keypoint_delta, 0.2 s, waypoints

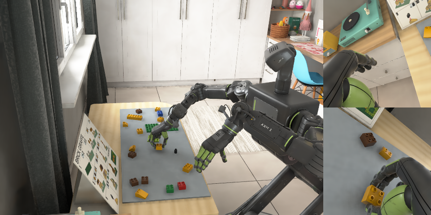R -3 872 1478, 1 100 0, -100 1 3, 27, tips 15 24 124, 24 66 125, 6 67 125, -10 40 66, -21 40 59. L 191 662 1001, 1 100 0, 93 -1 38, 96, tips 15 12 123, 21 -106 124, 4 -106 125, -13 -107 122, -28 -104 102. Base. Camera 911, 1 40 92, 100 -1 0

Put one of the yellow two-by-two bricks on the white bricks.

R502474507484499501517499500t504537486i498480493m499484493r500500496l501501496 L502500500497500501497498501
